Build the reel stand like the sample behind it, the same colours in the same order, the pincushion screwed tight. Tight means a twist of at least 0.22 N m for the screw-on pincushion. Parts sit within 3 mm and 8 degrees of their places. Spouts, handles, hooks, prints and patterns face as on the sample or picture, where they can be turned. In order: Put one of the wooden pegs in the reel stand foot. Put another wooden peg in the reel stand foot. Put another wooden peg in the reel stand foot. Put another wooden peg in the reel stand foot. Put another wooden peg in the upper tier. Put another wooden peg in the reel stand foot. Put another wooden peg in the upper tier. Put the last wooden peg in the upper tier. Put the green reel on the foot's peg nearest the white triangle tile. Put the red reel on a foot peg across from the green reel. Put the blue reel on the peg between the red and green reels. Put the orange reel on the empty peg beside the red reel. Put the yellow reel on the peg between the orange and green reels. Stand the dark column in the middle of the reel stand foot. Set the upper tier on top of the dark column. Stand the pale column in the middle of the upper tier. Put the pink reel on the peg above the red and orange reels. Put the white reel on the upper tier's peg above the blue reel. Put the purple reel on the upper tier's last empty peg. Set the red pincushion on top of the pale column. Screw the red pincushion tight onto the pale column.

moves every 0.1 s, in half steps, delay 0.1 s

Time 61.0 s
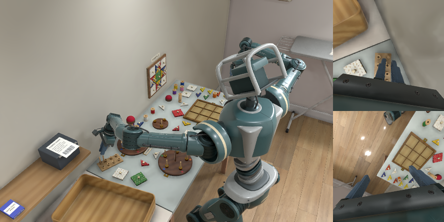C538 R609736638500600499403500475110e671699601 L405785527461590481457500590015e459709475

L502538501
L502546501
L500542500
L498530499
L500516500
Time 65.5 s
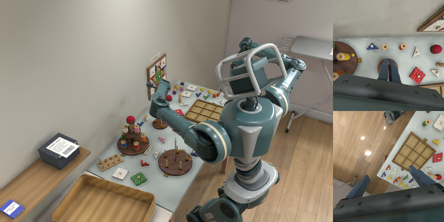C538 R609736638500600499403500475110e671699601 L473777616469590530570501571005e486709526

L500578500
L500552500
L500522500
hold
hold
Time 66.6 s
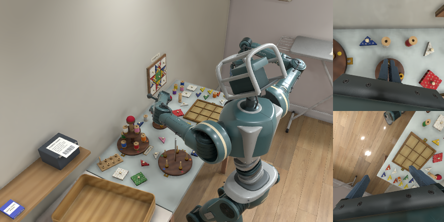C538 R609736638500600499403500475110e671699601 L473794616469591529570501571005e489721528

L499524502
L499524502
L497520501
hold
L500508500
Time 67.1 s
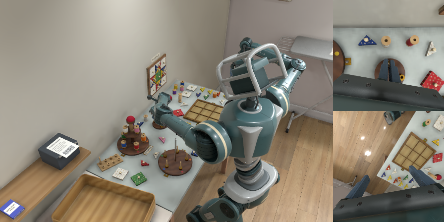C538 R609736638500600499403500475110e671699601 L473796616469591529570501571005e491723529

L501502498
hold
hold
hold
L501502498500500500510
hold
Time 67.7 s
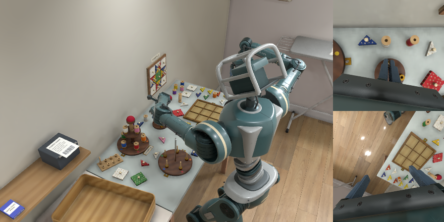C538 R609736638500600499403500475110e671699601 L473796616469591529570501571005e490723529

hold
hold
L499490502
L499476502
L500450500
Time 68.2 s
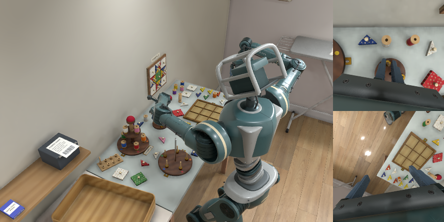C538 R609736638500600499403500475110e671699601 L473796616469591529570501571015e490722528

L500422500
L498402499
L500394500
L493396493498498499500
L483398482498494499500
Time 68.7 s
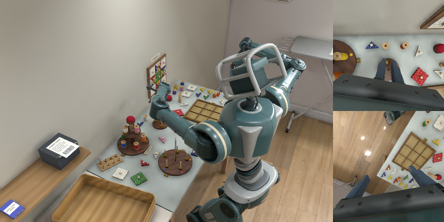C538 R609736638500600499403500475110e671699601 L473775616469590529570501571015e486710526

L461418464500488500500
L440450444500480500500
L424480432500474500500e458474450
L419496426500472500500
L420502424500470500500
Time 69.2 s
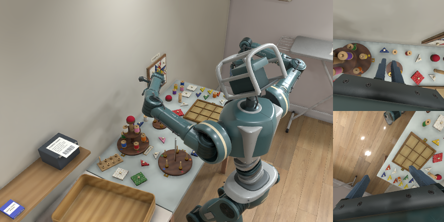C538 R609736638500600499403500475110e671699601 L461757604465591525559501581015e477699516

L418504423500470500500
L420504424500472500500
L418504423498472499500
L421502423498472499500
L426502419499470502500
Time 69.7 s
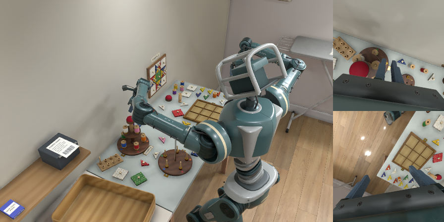C538 R609736638500600499403500475110e671699601 L440758584460591515536500593015e468698501

L432502413499470502500
L435502411500472500500
L439504408500472500500e483494440
L441504405500470500500
L441502405500470500500
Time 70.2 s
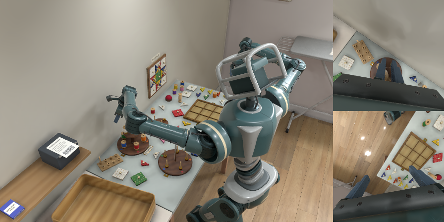C538 R609736638500600499403500475110e671699601 L421759561458590504510500599015e462698486

L441502405499472502500
L443506406499472502500
L444510409500472500500
L448528416500474500500
L460560435500480500500
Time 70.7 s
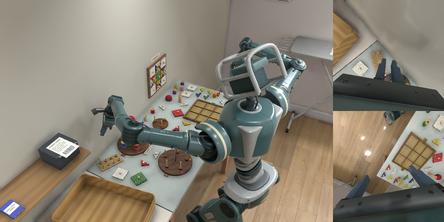C538 R609736638500600499403500475110e671699601 L406760535458590493483500599015e459700471

L477584462500488500500
L489596484e497530512
L498586496e498526518
L502562501e499524513
L502534501
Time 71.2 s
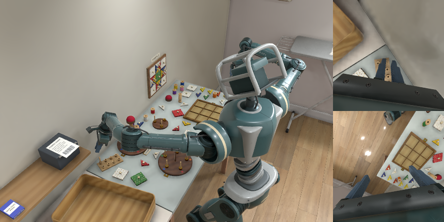C538 R609736638500600499403500475110e671699601 L400782525459590488473500596015e459708470

L502514501500500500500
hold
hold
L500510500
L500522500
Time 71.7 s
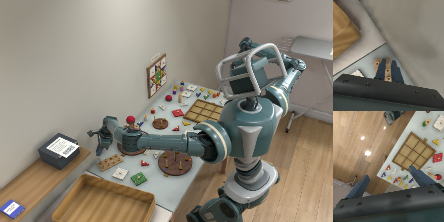C538 R609736638500600499403500475110e671699601 L401785525459590488473500596015e459709471

L500538500
L500546500
L500540500
L500528500
L500516500
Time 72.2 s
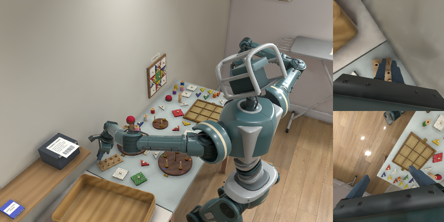C538 R609736638500600499403500475110e671699601 L400794525459590488473501596015e459714473

L500508500
hold
hold
L500500500500500500485
hold
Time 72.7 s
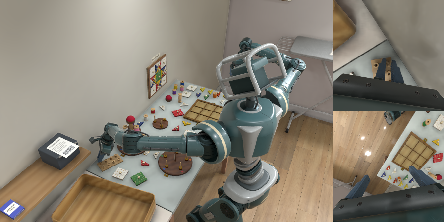C538 R609736638500600499403500475110e671699601 L401796525459590488474500596015e459715474

hold
hold
hold
hold
L500484500
L500466500
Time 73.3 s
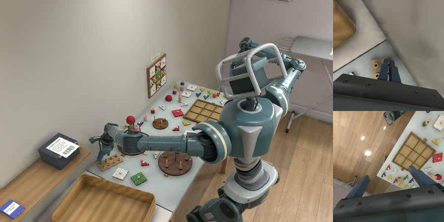C538 R609736638500600499403500475110e671699601 L401796525459590488474500596005e459715474

L500438500
L500418500
L498400499
L502390501e503452480
L510388506500502500500e504448486
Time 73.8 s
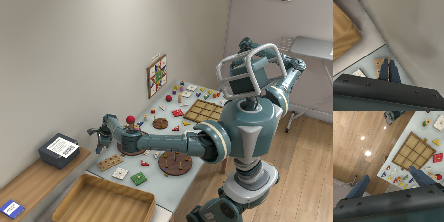C538 R609736638500600499403500475110e671699601 L401779525458590488474500596005e458708469

L525396513498508499500e506458483
L554430524498516499500e504470486
L582462539500524500500
L596492546500526500500
L602508549498528499500
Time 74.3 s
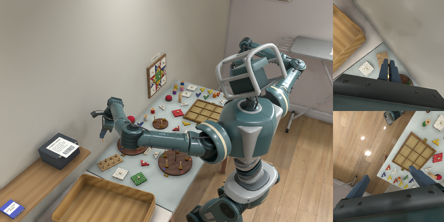C538 R609736638500600499403500475110e671699601 L411757531457590493484500599005e460698465

L603516550498530499500
L604516548501530498500
L604514548501530498500e501492524
L603516547500528500500e503490537
L602516552498528499500e503494544
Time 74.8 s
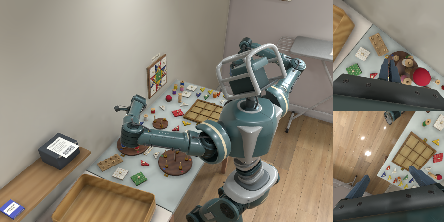C538 R609735638500600499403500475110e671699601 L439760544457590504511500599005e460697468

L599516557499530497500e505498553
L589514569501532498500e509498565
L577514581500532500500e514500577
L563514596500530500500e520502585
L552514603501528498500
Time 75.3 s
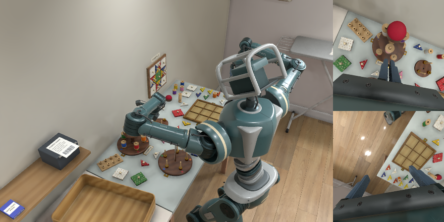C538 R609735638500600499403500475110e671699601 L463764561460590516538501592005e462696484

L546514608501530498500
L544514607502530501500
L544514607502530501500
L546512608503530499500
L544512607503530499500
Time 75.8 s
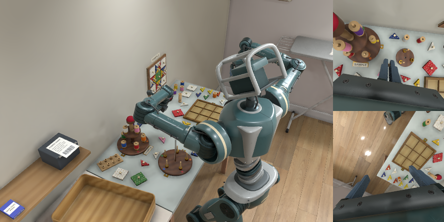C538 R609736638500600499403500475110e671699601 L477768592467591526564501577005e473701511

L544516607502530501500
L540530602502528501500
L536548590502524501500
L522574559502516501500
L509590527
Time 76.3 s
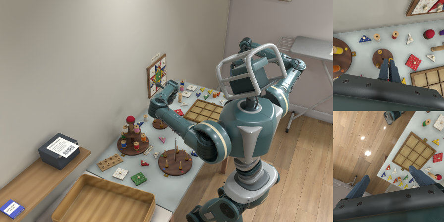C538 R609736638500600499403500475110e671699601 L488775616474591533580501561005e486710527

L499580506
L497554501
L498526499500500500500
hold
hold
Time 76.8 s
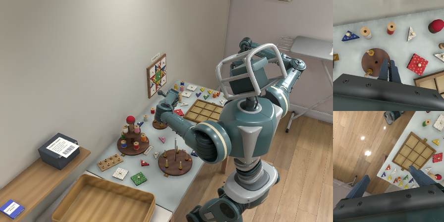C538 R609736638500600499403500475110e671699601 L489792620474590534581501558005e492720530

hold
L498502499
L498506499
L498512499e503498502
L498516499
L500516500501500498500
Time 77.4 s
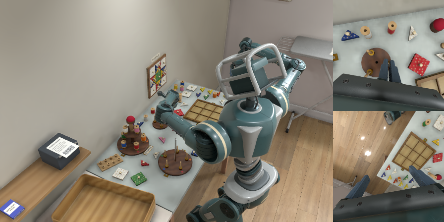C538 R609736638500600499403500475110e671699601 L489793620474590534581501558005e492720530

L500522500
L499526502
L499522502
L499522502
L497516501
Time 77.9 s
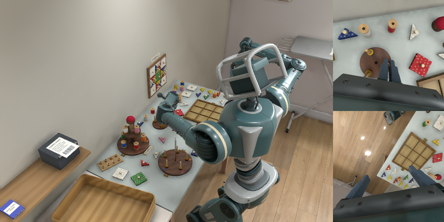C538 R609735638500600499403500475110e671699601 L489796620475590535581500558005e493722531

L498508499
L499504497
L499502497
hold
hold
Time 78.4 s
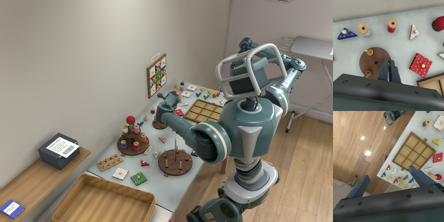C538 R609736638500600499403500475110e671699601 L489796620475590535582500558005e492722530

hold
L500502500498500499510
hold
hold
hold
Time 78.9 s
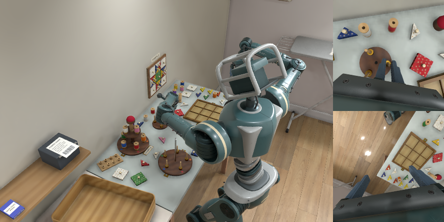C538 R609736638500600499403500475110e671699601 L488796620475591534581500558015e492722530

L500496500
L500486500
L501472498
L510448487
L519430474
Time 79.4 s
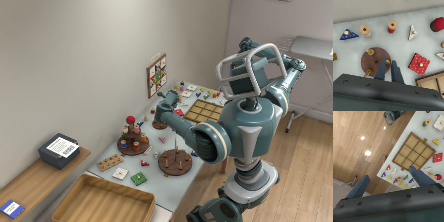C538 R609736638500600499403500475110e671699601 L489792619475591534582500558015e492720530

L526416466
L530414462
L531414461
L532414459
L531414461
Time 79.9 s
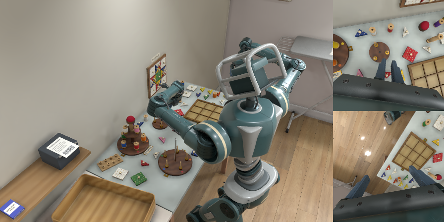C538 R609736638500600499403500475110e671699601 L496770610475590535582500558015e483705524

L531414461499500502500
L529418461
L528426466
L519454477
L510480487
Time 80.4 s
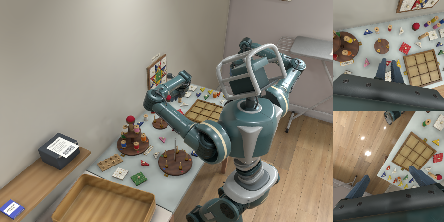C538 R609736638500600499403500475110e671699601 L504749601474590535582501558015e480692517

L503496495
hold
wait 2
B499499503
B499495511
B498490523
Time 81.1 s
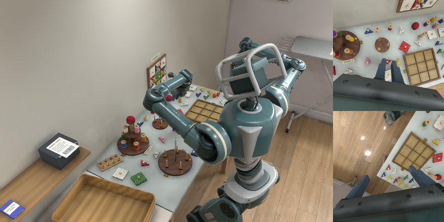C538 R608736638500600499403500474110e671699601 L505747599475590535581501558015e480690516

B497486535
B496481547
B496477556
B495474565
B495472571
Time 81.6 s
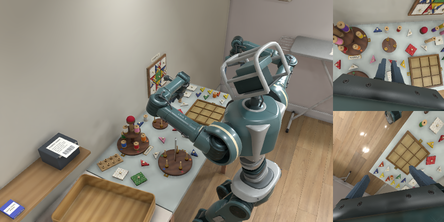C538 R595735644500600499408500461110e662699616 L498747591470590531572500569015e486690505

B495470575
B495469578
B494468579
B494469577
B495471574
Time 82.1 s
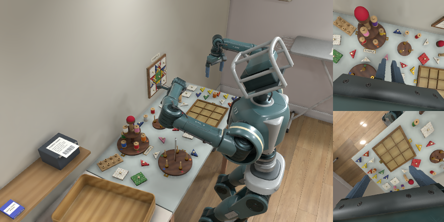C538 R567736649500600499422500437110e639699641 L489748571463590521550500586015e500690485

B496472570
B496475562
B496479551
B496484541
B497489530
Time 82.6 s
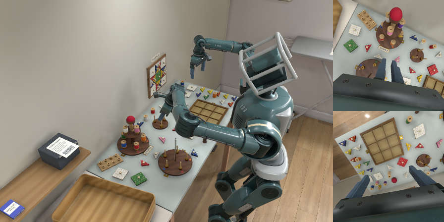C538 R542736647501600499440500420110e614699657 L485747553459590512528501596015e517690472

B499493518
hold
hold
hold
hold
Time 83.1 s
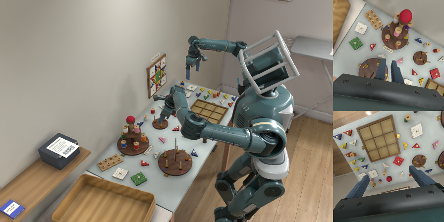C538 R536736646501600499445500417110e607699660 L484748548458590509522501597015e521690470

hold
R504510490 L503500483499500497500
R508524476499502497500 L507500462500500496500
R513544456499504494500 L511500429500500493500
R518560441497506493500 L515500403497500489500
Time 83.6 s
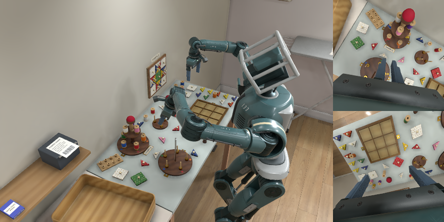C538 R537738644501600499444500417110e607700660 L485747544459591509522500597015e521690466

R522572431496508495500 L517500388496500488500
R524574428494508494460 L518500387496500488500
R522574427494508494460 L518500387496500488500
R522574427494508494460 L518500387497500486500e541504403
R522574427494506494460 L518500387497500486500
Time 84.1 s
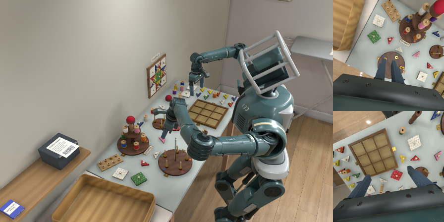C538 R542756626506600496439501421097e606703660 L490747516468595507522501597015e527691440

R522572427494506494460 L518500387497500486500
R522574427496508495462 L518500387496500488500
R522574427496508495500 L518500387497500489500
R522574427494508494500 L518498387496500488500
R521572428494508494500 L517498386497500486500
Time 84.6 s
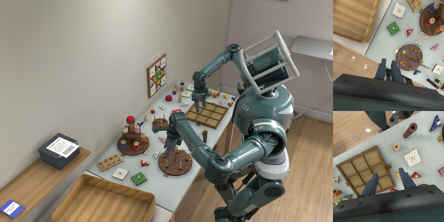C538 R548776606511599492434501425052e597703659 L495748486479598505523500597015e541695417

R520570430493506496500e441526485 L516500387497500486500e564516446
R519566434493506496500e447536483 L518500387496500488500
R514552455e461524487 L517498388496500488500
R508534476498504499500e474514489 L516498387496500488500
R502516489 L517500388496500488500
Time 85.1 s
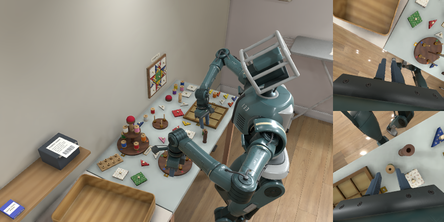C538 R553794589515598487430501429041e582709654 L500747455491600502523500597015e559701402

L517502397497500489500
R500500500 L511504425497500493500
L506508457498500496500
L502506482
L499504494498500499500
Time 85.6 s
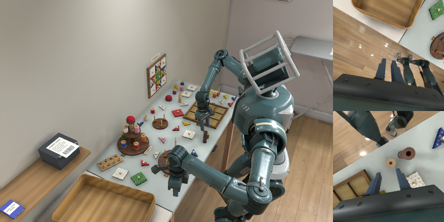C538 R553796588515598486429501430041e580710654 L504748433499600500523500597015e569706397

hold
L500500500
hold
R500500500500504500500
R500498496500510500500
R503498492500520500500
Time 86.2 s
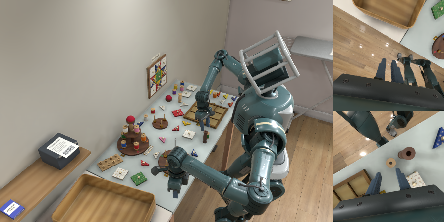C538 R553796588515598486428501430041e580710654 L504749432500600499523501597015e569706397

R504498490500528500500
R505498489500532500500
R504498486500534500500
R504496486500536500500
R504496486499536502500
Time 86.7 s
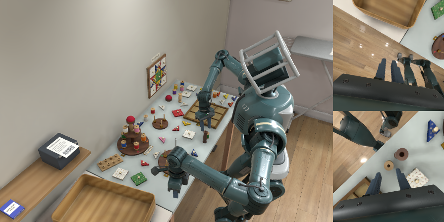C538 R554795585510598483412501453041e582711655 L504749432499600499523501597015e569706397

R505498489499534502500
R505498489498534499500
R503498488498534499500
R503498488500532500500
R504504490500522500500e493500496
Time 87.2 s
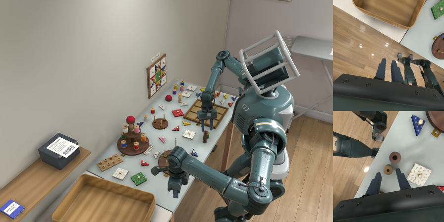C538 R555795582504598480402500480041e584713655 L504749432499600499523501597015e569706397

R502508497500512500500
R500508500
hold
hold
hold
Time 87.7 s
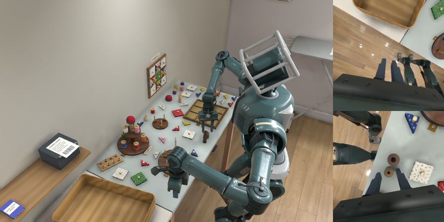C538 R556796581502598479400500491041e583713655 L504749432499600499523501597015e569706397

R501512498
R501524498
R500530500
R500530500
R500520500
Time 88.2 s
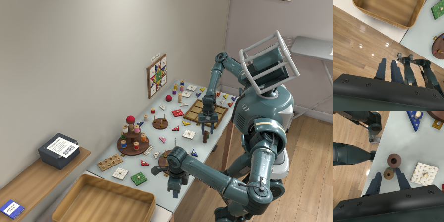C538 R556801581502598480400500491041e582715654 L504749432499600499523501597015e569706397

R500510500
hold
hold
R500500500502502501460
hold
